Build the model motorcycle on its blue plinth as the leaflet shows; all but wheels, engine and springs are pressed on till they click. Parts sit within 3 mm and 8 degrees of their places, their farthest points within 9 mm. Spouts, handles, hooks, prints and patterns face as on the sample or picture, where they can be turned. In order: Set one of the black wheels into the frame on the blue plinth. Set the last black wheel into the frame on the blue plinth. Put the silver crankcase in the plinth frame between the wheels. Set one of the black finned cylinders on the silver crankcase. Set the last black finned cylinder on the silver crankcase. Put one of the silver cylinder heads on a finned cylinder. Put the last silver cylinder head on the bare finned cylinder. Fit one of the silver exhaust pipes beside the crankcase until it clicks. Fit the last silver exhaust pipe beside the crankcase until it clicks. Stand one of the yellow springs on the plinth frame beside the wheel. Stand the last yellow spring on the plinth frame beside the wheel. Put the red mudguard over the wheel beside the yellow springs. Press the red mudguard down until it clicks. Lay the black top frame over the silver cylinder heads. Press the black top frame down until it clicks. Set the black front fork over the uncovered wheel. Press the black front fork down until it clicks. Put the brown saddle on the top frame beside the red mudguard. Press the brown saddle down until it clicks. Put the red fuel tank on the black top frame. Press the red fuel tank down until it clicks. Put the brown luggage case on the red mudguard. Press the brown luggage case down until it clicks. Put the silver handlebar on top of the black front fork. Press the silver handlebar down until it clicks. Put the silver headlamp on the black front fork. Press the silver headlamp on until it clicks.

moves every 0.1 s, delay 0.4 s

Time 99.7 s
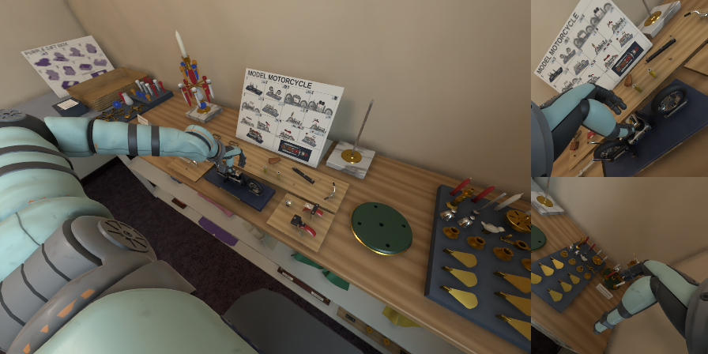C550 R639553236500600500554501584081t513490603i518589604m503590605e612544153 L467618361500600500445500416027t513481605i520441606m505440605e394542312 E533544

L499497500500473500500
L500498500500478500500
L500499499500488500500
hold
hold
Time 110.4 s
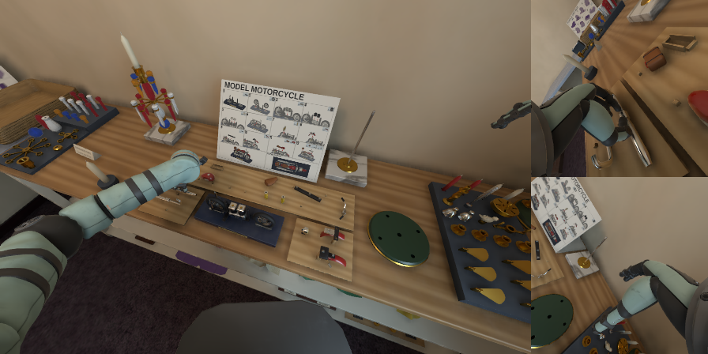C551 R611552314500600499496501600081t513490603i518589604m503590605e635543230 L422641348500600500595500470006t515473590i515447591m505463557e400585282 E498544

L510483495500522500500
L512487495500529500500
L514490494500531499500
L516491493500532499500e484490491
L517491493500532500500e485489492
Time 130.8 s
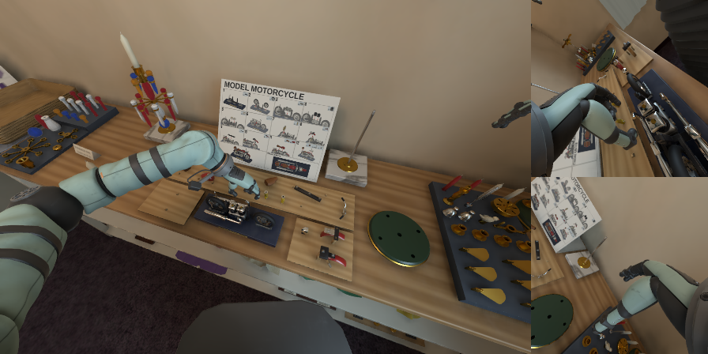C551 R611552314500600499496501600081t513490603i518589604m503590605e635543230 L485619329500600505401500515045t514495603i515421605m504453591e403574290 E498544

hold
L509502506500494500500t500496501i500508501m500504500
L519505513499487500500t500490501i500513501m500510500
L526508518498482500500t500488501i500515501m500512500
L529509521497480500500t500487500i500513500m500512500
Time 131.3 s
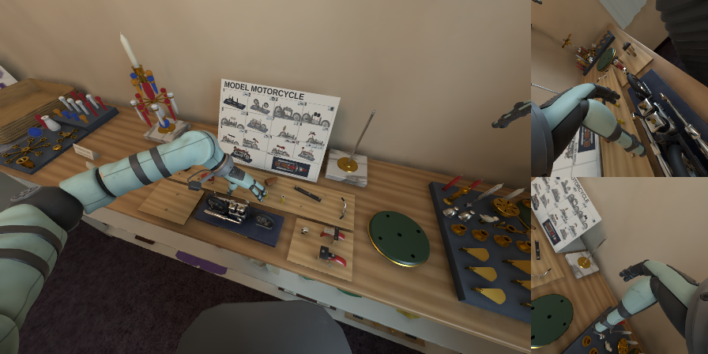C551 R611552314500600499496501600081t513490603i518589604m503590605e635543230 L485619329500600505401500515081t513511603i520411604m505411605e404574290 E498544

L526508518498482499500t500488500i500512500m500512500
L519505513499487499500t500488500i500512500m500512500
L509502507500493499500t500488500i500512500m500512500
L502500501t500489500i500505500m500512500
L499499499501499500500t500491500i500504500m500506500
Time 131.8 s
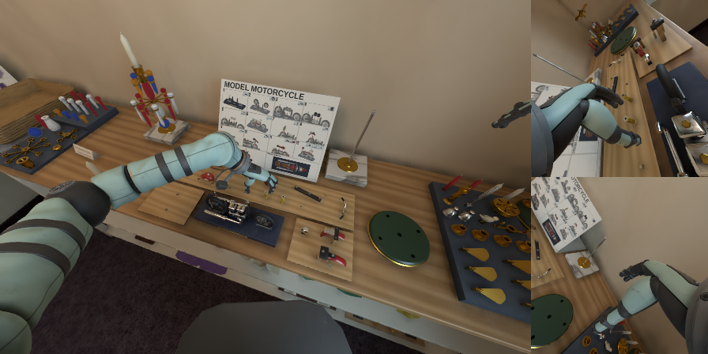C551 R611552314500600499496501600081t513490603i518589604m503590605e635543230 L497624338499600500401499487056t513496605i520430605m505425605e413576294 E498544

Lt500497500m500505500
Li500501500m500501500
L499500499t500493498i500504499m500505498
L498507501t500497499i500502499m500502499
L497515502t500490498i500505499m500505499
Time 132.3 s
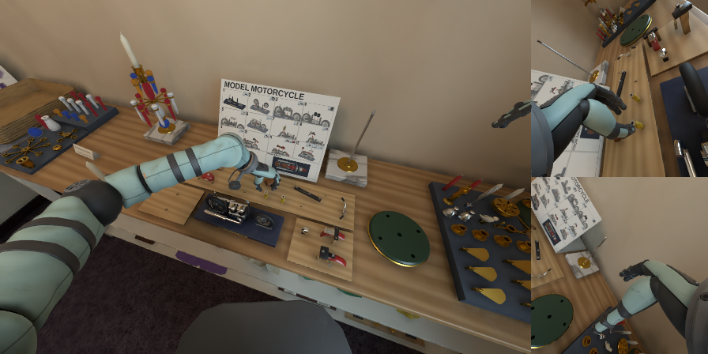C551 R611552314500600499496501600081t513490603i518589604m503590605e635543230 L501625341500600500402500478026t513480605i520442605m505441606e418577296 E498544

L498515501t500502501i500499501m500499501
L499512499t500497500i500501500m500501500
L499506499t500504501i500497501m500497501
hold
hold
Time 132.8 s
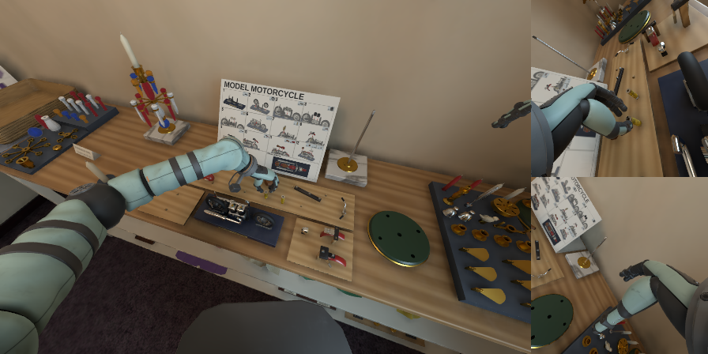C551 R611552314500600499496501600081t513490603i518589604m503590605e635543230 L500630341500600500402500478015t513474603i520446604m505446604e419579295 E498544

Lt500498500i500503500m500503500
Lt500495500i500506500m500505500
Li500506500m500505500
Lt500496500i500506500m500505500
Lt500496501i500506500m500506500
Lt500497500i500507499m500506499
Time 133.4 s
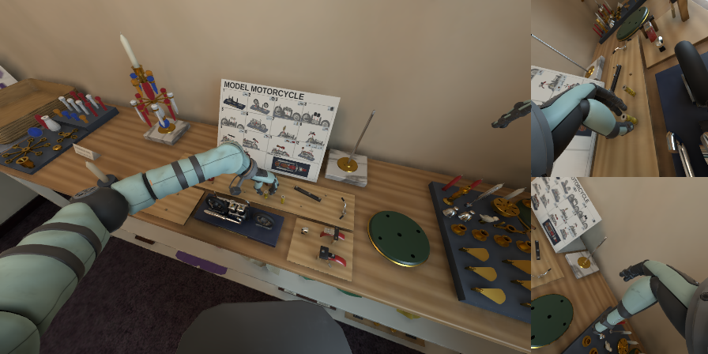C551 R611552314500600499496501600081t513490603i518589604m503590605e635543230 L500633341500600500402500478020t513477604i520444606m505444605e420581294 E498544

Li500507499m500506500
Lt500496499i500502499m500501499
Lt500491498i499503499m500502499
Lt501487496i499504498m500503498
hold
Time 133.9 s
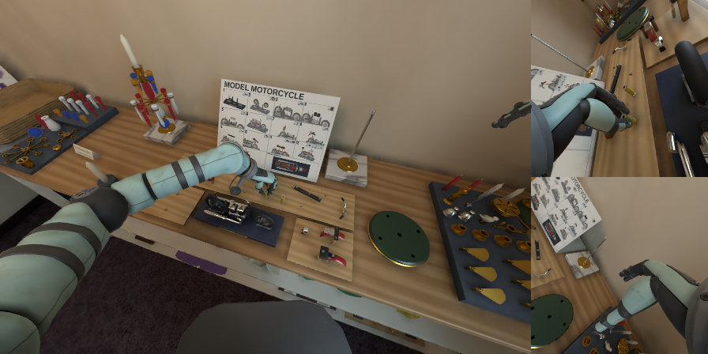C551 R611552314500600499496501600081t513490603i518589604m503590605e635543230 L500633341500600500402500478006t513471605i520453606m505452606e420581294 E498544

Li498506498m499506498
Lm499506497
Li498507498
hold
L499496499
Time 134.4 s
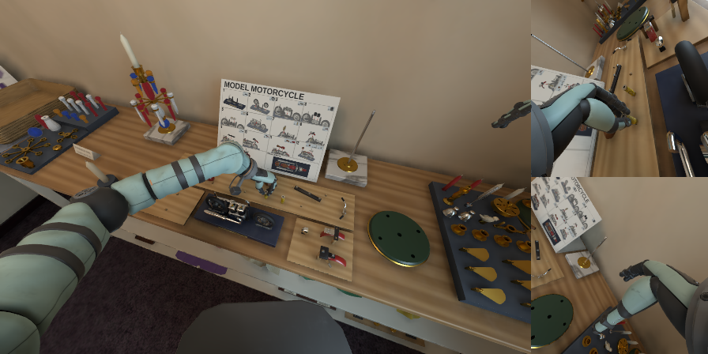C551 R611552314500600499496501600081t513490603i518589604m503590605e635543230 L500633341500600500402500478003t513469605i521454606m506453606e420581294 E498544

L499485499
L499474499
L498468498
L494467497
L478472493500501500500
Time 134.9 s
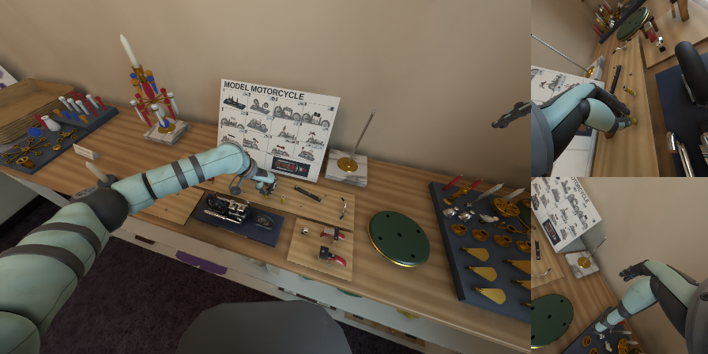C551 R611552314500600499496501600081t513490603i518589604m503590605e635543230 L500632341500600500402500478003t513469605i520454606m505454605e420581294 E498544

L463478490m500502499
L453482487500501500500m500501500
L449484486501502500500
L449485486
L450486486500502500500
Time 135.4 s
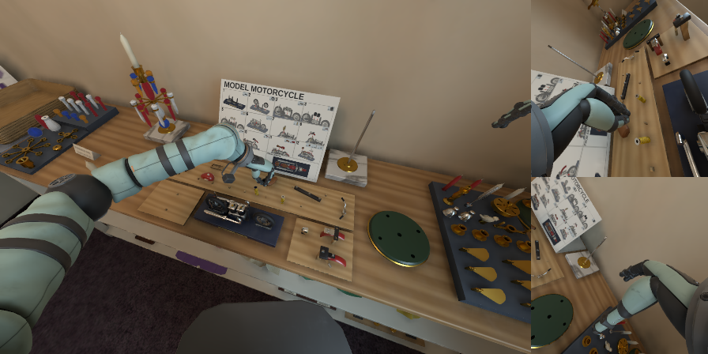C551 R611552314500600499496501600081t513490603i518589604m503590605e635543230 L496617340500600501402500478000t513464603i520457605m505457603e413573296 E498544

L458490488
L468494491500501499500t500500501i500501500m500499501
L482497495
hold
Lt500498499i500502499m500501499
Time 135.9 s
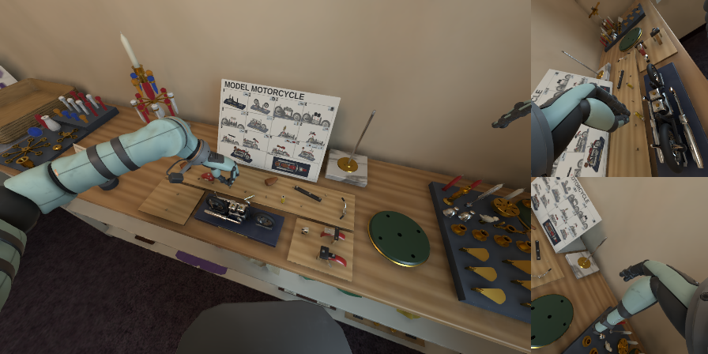C551 R611552314500600499496501600081t513490603i518589604m503590605e635543230 L470609333500600503402501481000t513464603i520457605m505457604e391566284 E498544

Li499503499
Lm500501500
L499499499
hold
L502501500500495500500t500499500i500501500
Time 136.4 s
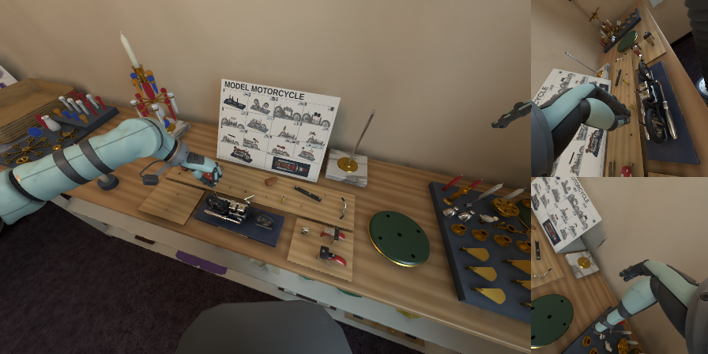C551 R611552314500600499496501600081t513490603i518589604m503590605e635543230 L462607331501600503402502481000t513465604i520457605m505456605e385565278 E498544

L506505501500486500500t500504500i501496500m500495500
L510509503500477500500t500509501i501490500m500490501
L512512504500470500500t500511501i500487500m500488501
L513513504500467500500
L514514504499467500500
L515514505500467499500e518522508
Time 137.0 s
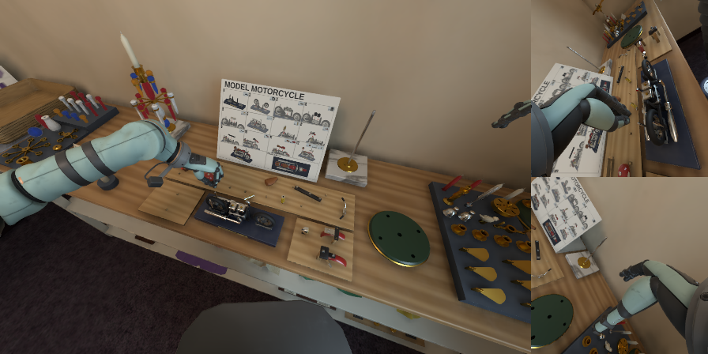C551 R611552314500600499496501600081t513490603i518589604m503590605e635543230 L463609332501600502404501472000t512466604i520457606m505456605e385565278 E498544

L514514505500467499500
L513514505500466500500
L514514505500466500500
L514514505500466500500
L514514504500466500500
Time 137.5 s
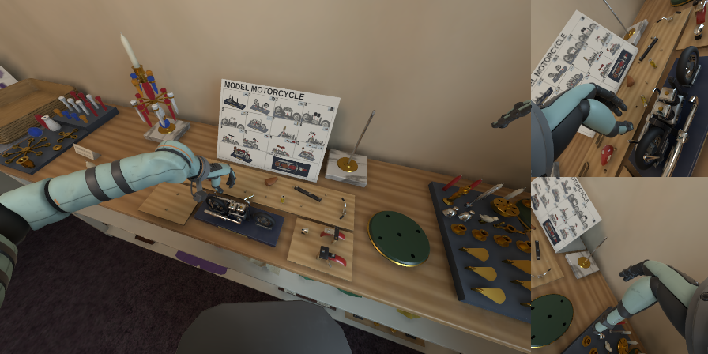C551 R611552314500600499496501600081t513490603i518589604m503590605e635543230 L470617335500600501437501422019t512476605i520444606m505444606e391571281 E498544

L514514504500467500500
L513514504500467500500
L512513504500469501500
L510511503500474501500
L507508501501482500500
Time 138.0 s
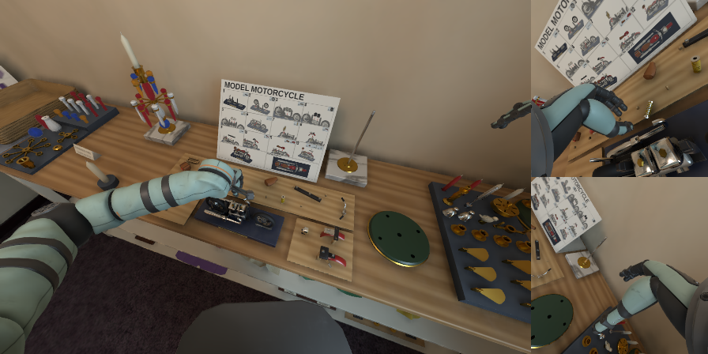C551 R611552314500600499496501600081t513490603i518589604m503590605e635543230 L478625338501600500497500400020t513477605i520444606m505444606e407584287 E498544

L503503499501492500500
L500499499500498500500
hold
hold
L499507499
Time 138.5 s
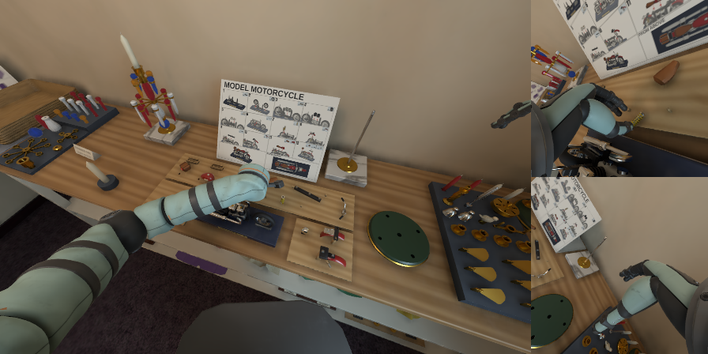C551 R611552314500600499496501600081t513490603i518589604m503590605e635543230 L484632341501600500544500410020t513477605i520444606m505444606e427594288 E498544

L500515499
L500515499500499500500
L499511499
L499505499
hold
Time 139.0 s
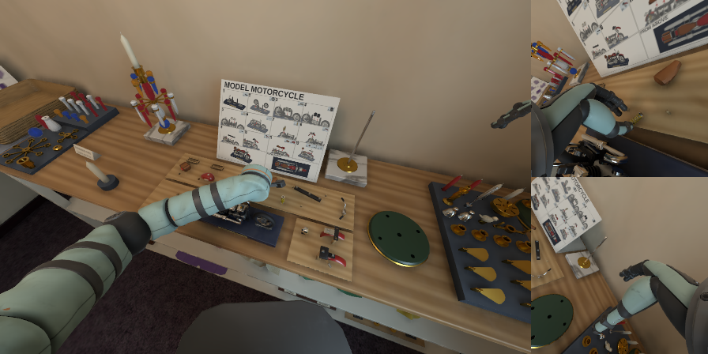C551 R611552314500600499496501600081t513490603i518589604m503590605e635543230 L485633341501600500548500412020t513477605i520444606m505444606e428594288 E498544

hold
Lt500494500i500506500m500505500
hold
Lt500494500i500507500m500506500
Lt500494500i500508499m500506500
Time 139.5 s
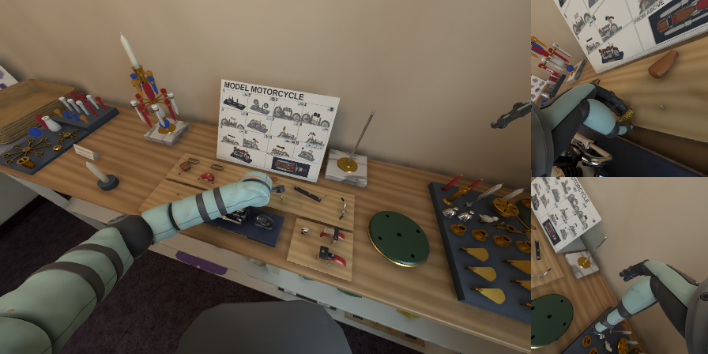C551 R611552314500600499496501600081t513490603i518589604m503590605e635543230 L485639341501600500549500413020t513477605i520444606m505444605e429595287 E498544

Lt500494500i500509499m500506500
Lt500500499i499508499m500501499
Lt500494498i499504499m500503498
Lt501489496i498505497m500505497
Lt502485495i498507497m500506497
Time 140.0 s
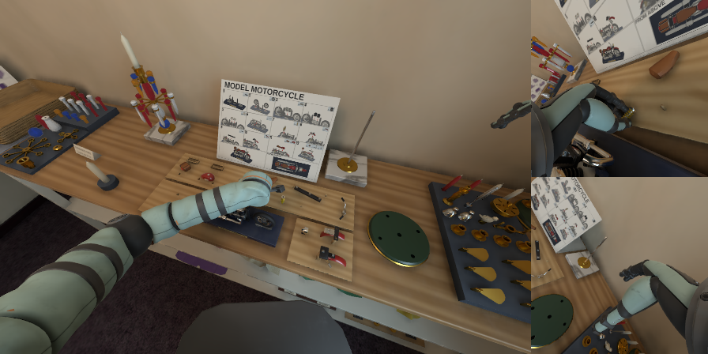C551 R611552314500600499496501600081t513490603i518589604m503590605e635543230 L485639341500600501549500413008t513471605i521449607m505450606e429595287 E498544

Lt502487495
hold
Lt501488496
hold
hold
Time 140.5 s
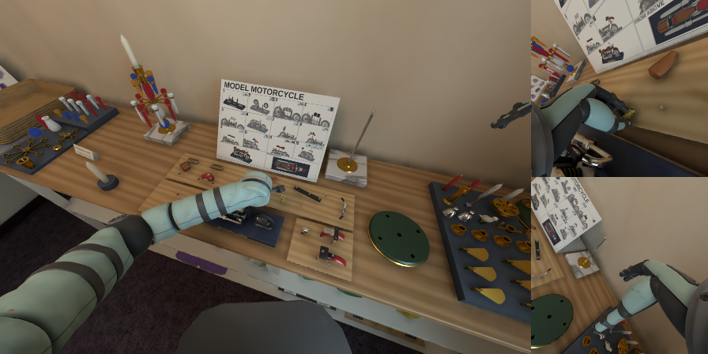C551 R611552314500600499496501600081t513490603i518589604m503590605e635543230 L485639341501600501549500413007t513470605i521450606m505451605e429595287 E498544

L499492498e499496504
L499485498
L500482499
L500482499
L499489499
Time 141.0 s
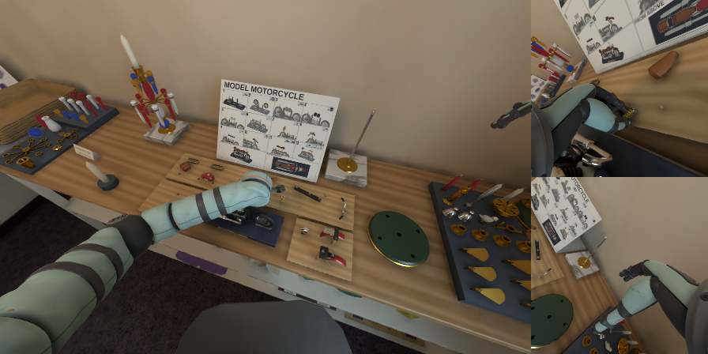C551 R611552314500600499496501600081t513490603i518589604m503590605e635543230 L485639341501600501549500413006t513469604i521450606m506451605e428595287 E498544

hold
hold
L499485499
L499472499
L497468497
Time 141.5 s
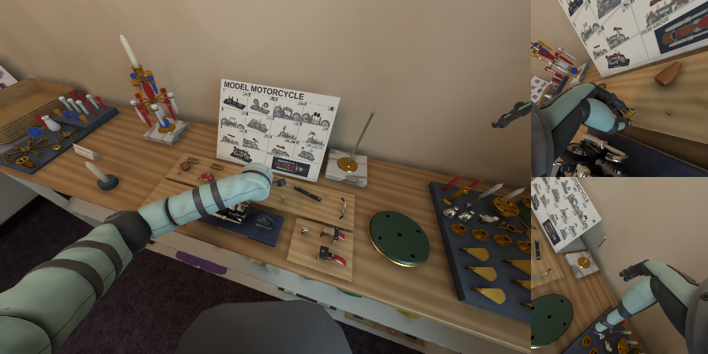C551 R611552314500600499496501600081t513490603i518589604m503590605e635543230 L485632341501600500549500413006t513470605i520451606m506451605e428594289 E498544

L495468496500502501500e498493505
L493474495498508505500e495490506
L492483495496514509500e493489506
L493489495495521513500
L494492494495526516500
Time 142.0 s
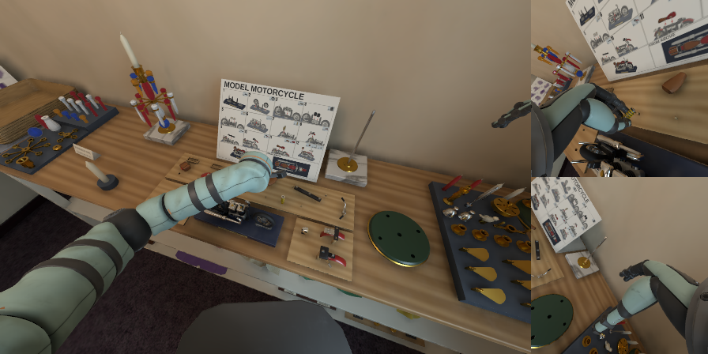C551 R611552314500600499496501600081t513490603i518589604m503590605e635543230 L484621340501600500549500413006t513470605i520451606m506451605e428593289 E498544

L494494493496528517500
L493495493498528518500
L493496492500528518500
L492497491502528517500
L490498491504528517500
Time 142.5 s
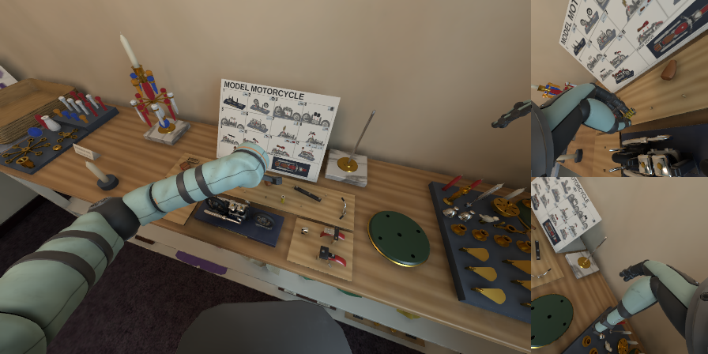C551 R611552314500600499496501600081t513490603i518589604m503590605e635543230 L480614337477597497514500401006t513470605i520451606m506451605e424587292 E498544

L489498490505529517500
L489498489507528516500
L489499489509528516500e474481496
L488500489511528514500e471478494
L487499489512528513500
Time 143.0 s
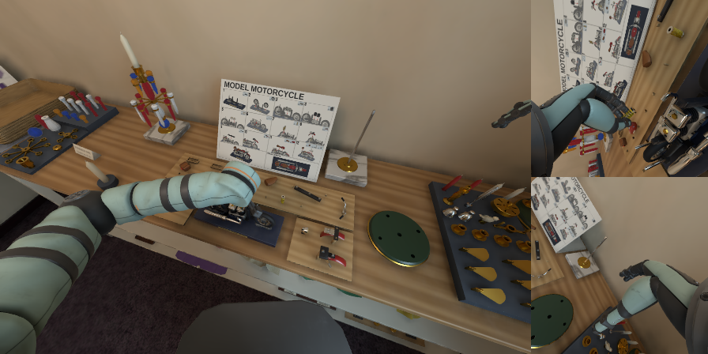C551 R611552314500600499496501600081t513490603i518589604m503590605e635543230 L475612334450584521460499408006t513470605i520451606m506451605e416581293 E498544

L487499490513528512500
L486499491515528510500
L486500490516528507500e467475480
L486500490516528506500
L486499491517529504500
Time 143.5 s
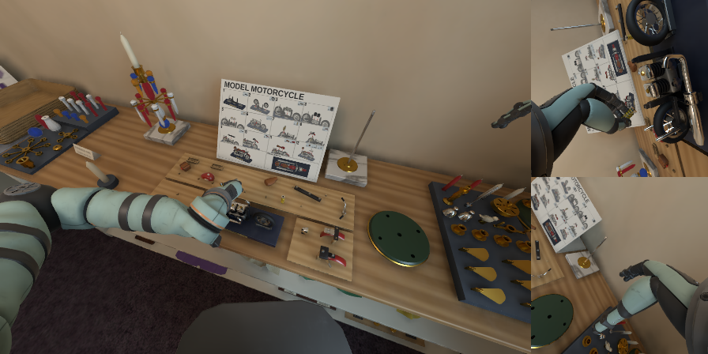C551 R611552314500600499496501600081t513490603i518589604m503590605e635543230 L469612330452560564418497442006t513470605i520451606m506451605e400571289 E498544

L485498492518529502500
L485499493519528500500e477488472
L485501493518528499500e484492477
L487503494514524499500e491497485
L490504496510517498500t503488496e497499495
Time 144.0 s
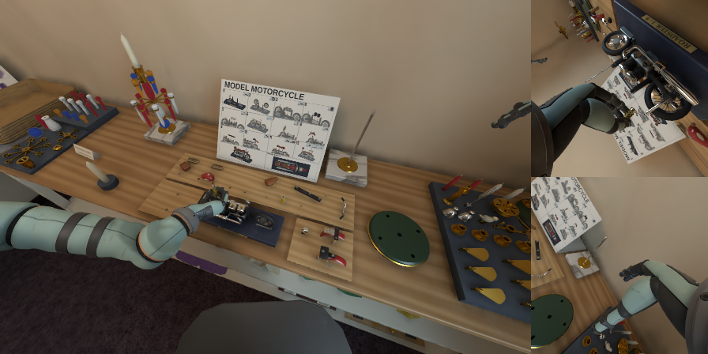C551 R611552314500600499496501600081t513490603i518589604m503590605e635543230 L464611326491529595400496492006t512470605i520451606m506451605e383559277 E498544

L496502498506510498500e500501500
Le501501501
hold
hold
hold
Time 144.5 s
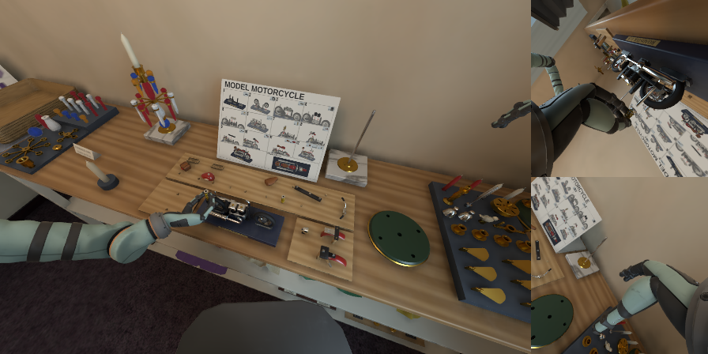C551 R611552314500600499496501600081t513490603i518589604m503590605e636543230 L458612323532504595405494532006t513470605i520451606m506451605e375555267 E498544

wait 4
L501502499501500502500
L501505499501500503500
L500506499
L500504499t501488496
L500502499
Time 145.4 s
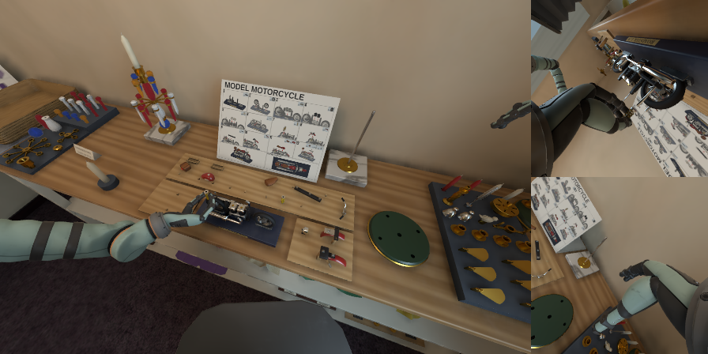C551 R611552314500600499496501600081t513490603i518589604m503590605e635543230 L459612323533503594406494533006t513470605i520451606m506451605e375556267 E498544

hold
hold
hold
L499506499
L499513499
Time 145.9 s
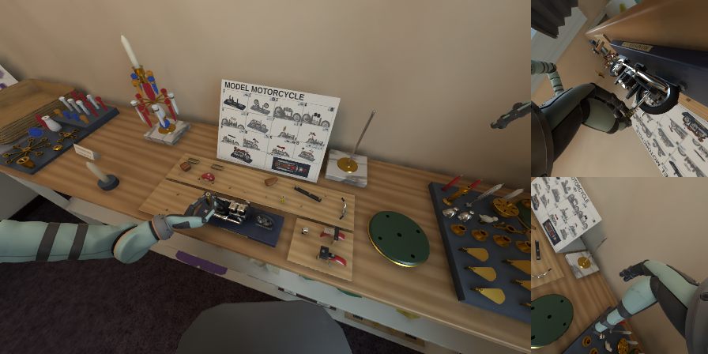C551 R611552314500600499496501600081t513490603i518589604m503590605e635543230 L459615323533503594406492533006t513470605i520451606m506451605e376558268 E498544

L500515499
L500514499
L500511499
L500507498
L500503499
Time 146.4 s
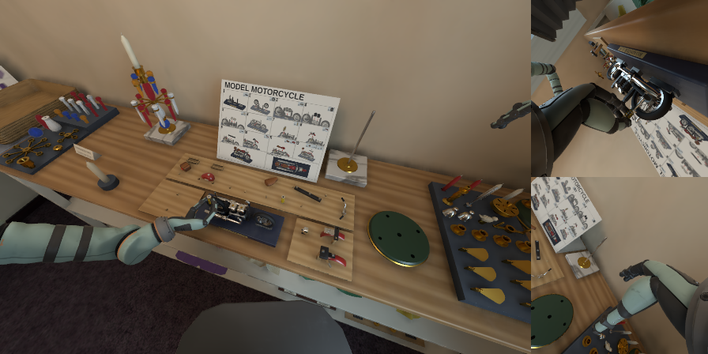C551 R611552314500600499496501600081t513490603i518589604m503590605e635543230 L459619323533503594406492533006t513470605i520451606m506451605e377560268 E498544

L500500499
Lt501487496i499506498m499504499
hold
Lt500490497i499504499m500503499
Lt500497499i500502499m500501499
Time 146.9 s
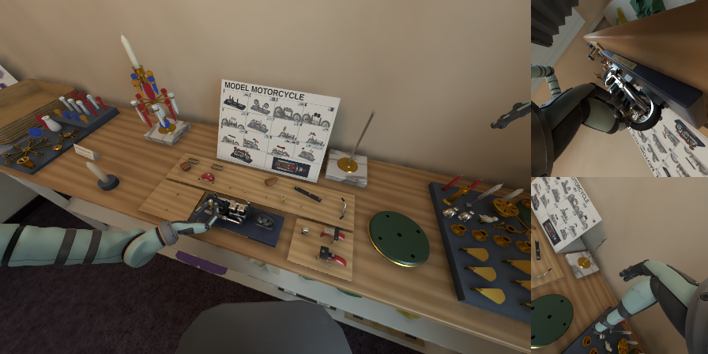C551 R611552314500600499496501600081t513490603i518589604m503590605e636543230 L459624323533503594406492533006t513470605i520451606m506452605e378564269 E498544

Lt500501500i500499500m501500500
Lt500501500m500499500
Lt500501500i499498500m500498500
Lt500502500i500497500m500497500
Lt500505500i500494500m500494500
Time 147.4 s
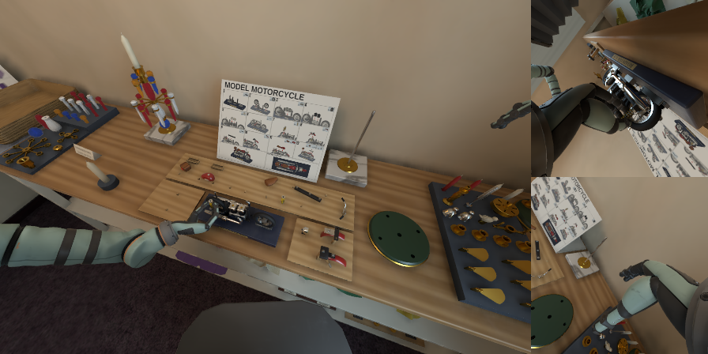C551 R611552314500600499496501600081t513490603i518589604m503590605e636543230 L459624323533503594406492533008t513471605i521450606m505451605e378564269 E498544

Lt500506500i500494500m500494500
Lt500504499i500496499
Li500499499
hold
hold
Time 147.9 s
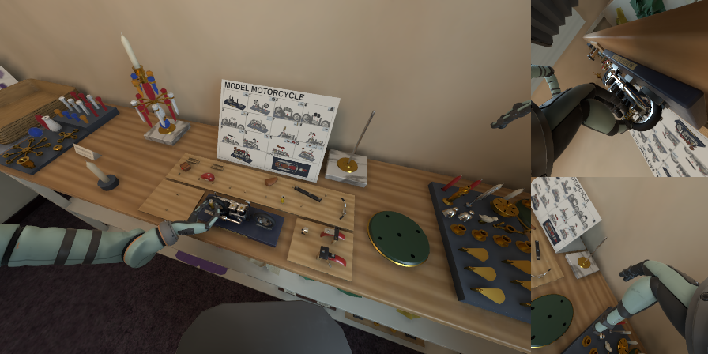C551 R611552314500600499496501600081t513490603i518589604m503590605e635543230 L459624323533503594406492533017t513476605i520445606m505446605e378564269 E498544

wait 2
L499498498
L498495494
L496492490
L496488489
L496485490
L498490494501500500500
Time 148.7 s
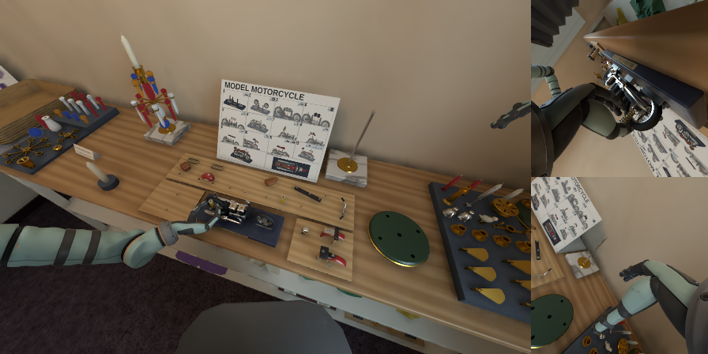C551 R611552314500600499496501600081t513490603i518589604m503590605e635543230 L459624322533503594406492533022t513478604i520443605m505443605e378564269 E498544

hold
L500498499
hold
L501497499
L504489500498499501500
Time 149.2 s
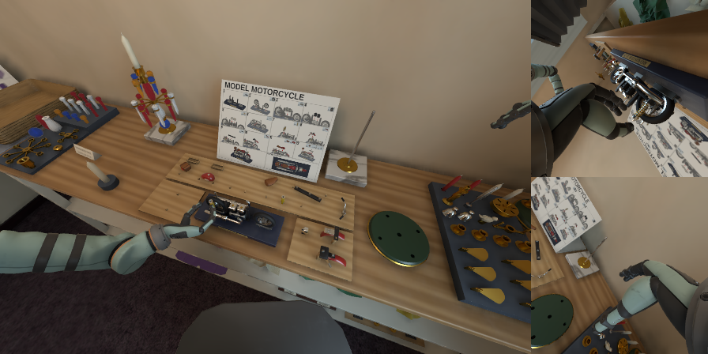C551 R611552314500600499496501600081t513490603i518589604m503590605e635543231 L457619318533503594406491533022t513478604i520443605m505443605e375560265 E498544

L510481503494498502500e500486504
L521484507485494504500e505486513
L531491510477492507500e514487526
L538497510472492507500e527481542
L542500510470491507500
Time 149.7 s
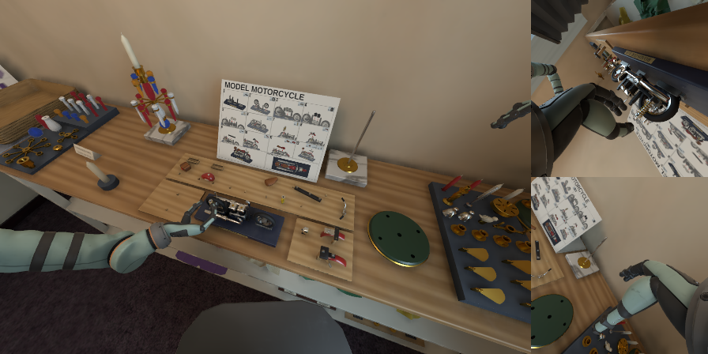C551 R611552314500600499496501600081t513490603i518589604m503590605e636543230 L459616319532505595406491532022t513478604i520443605m505443605e375559265 E498544

L542502512469490507500
L542503513468489507500
L541503513467489506500
L541502513466489505500
L542502514467488504500
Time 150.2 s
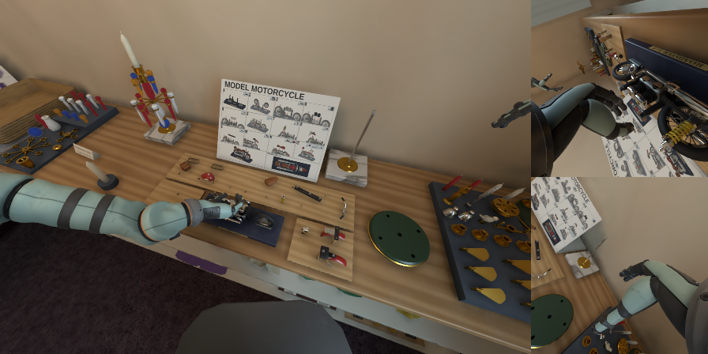C551 R611552314500600499496501600081t513490603i518589604m503590605e636543230 L478614324515551585403492522022t513478604i520443605m505443605e386548283 E498544

L542503515467488502500
L540504516468488500500e611468491
L538503516470489499500e598498487
Re500500501 L528509509478493500500e558521493
L514518503489497500500e521529502
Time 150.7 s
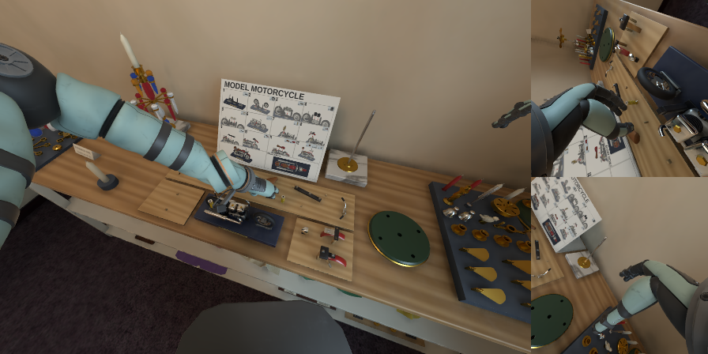C551 R611552314500600499496501600081t513490603i518589604m503590605e635543230 L500619331495592539401492506022t513478604i520443605m505443605e427525302 E498544

L504515501e503520504
L500506499
hold
hold
L499508499
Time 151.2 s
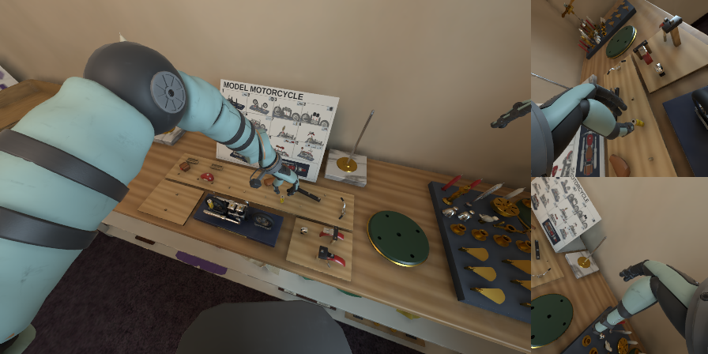C551 R610552314500600499496501600081t513490603i518589604m503590605e634543230 L514626336492600499400492496022t513478604i520443605m505443605e465524299 E498544

L498517500e495518505
L497516500e494519506
L498511500e496513503
L499505499
hold
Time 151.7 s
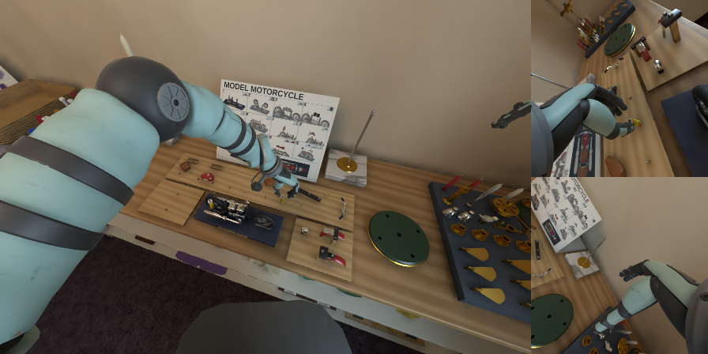C551 R611552314500600500496500600081t513490603i518589604m503590605e635543230 L515629337492600500400492496022t513478604i520443605m505443605e465528300 E498544

hold
L499499499500499500500
L499499499
hold
Lt500498500i500502500m500503500
